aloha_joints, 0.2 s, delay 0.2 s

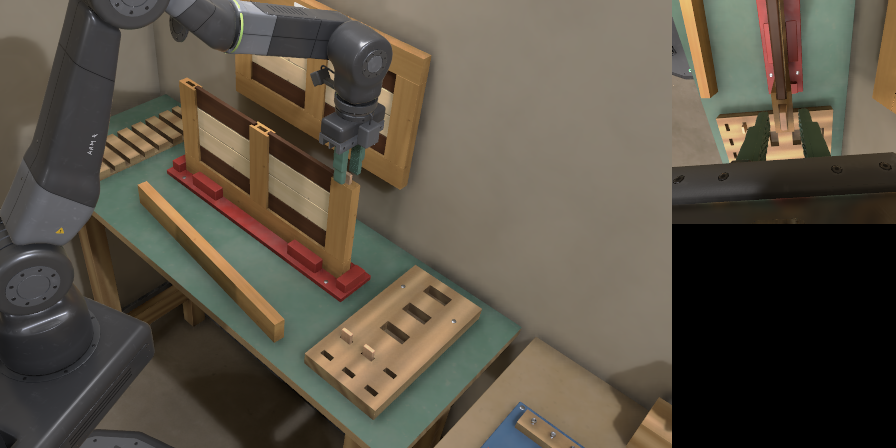R joints 32 34 72 0 74 -103, 475 -338 264, 0 0 -100, 95 -33 0, 30. Torso joints 471. Base. Camera -413 -644 973, 70 25 -66, 40 -91 8
[0.561, 0.589, 1.263, 0.000, 1.290, -1.800, 0.27, 0.471, 0.000, 0.000, 0.000]

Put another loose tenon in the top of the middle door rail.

[0.663, 0.553, 1.263, 0.000, 1.326, -1.901, 0.27, 0.471, 0.000, 0.000, 0.000]
